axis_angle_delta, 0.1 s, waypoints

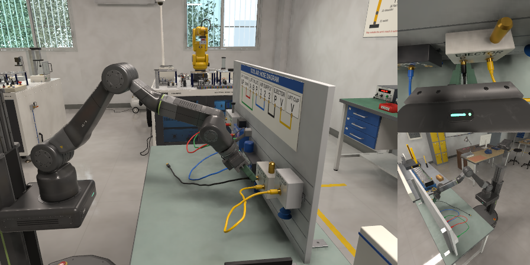R 807 -213 124, 63 2 -77, 2 -100 -1, 12. Base. Camera 543 -1082 570, 8 95 -31, 100 -9 0

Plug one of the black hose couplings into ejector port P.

position: 1.4 0.0 0.1; rotation: -0.08 -1.00 -0.06 2.1; gripper: 0.0
base: 0.0 0.0 0.0
